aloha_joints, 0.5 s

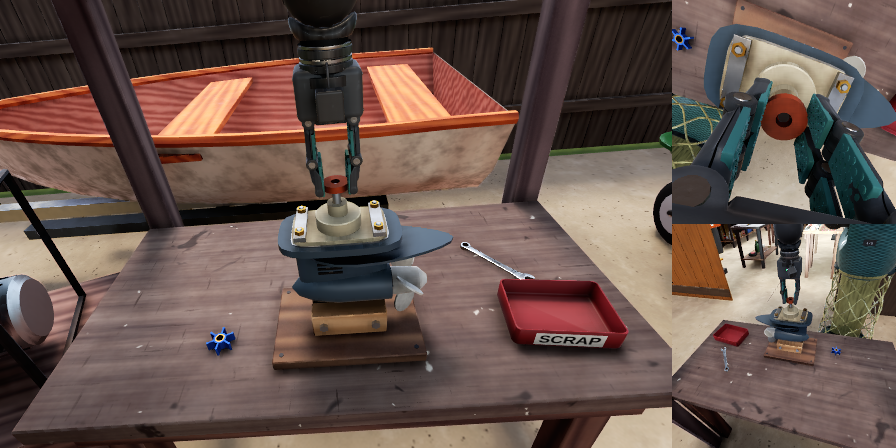R joints 143 7 5 111 -16 -33 -1, 698 -219 311, 0 0 -100, 26 -97 0, 32. Torso joints 703. Base. Camera 236 -331 553, 80 20 -56, 20 -98 -7
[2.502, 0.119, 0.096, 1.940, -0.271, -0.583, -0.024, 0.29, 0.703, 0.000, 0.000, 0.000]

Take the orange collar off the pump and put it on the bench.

[2.574, 0.117, 0.172, 1.986, -0.318, -0.627, -0.119, 0.00, 0.703, 0.000, 0.000, 0.000]
